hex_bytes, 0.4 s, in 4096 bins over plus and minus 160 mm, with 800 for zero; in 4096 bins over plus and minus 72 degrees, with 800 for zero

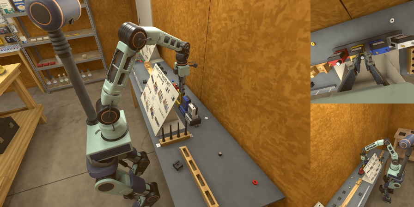R 123 598 904, 0 100 -1, 28 -1 -96, 14. Base. Camera 1590, -5 61 79, 100 9 0

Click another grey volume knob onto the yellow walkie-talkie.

8018007F38058037FFD1F800800800
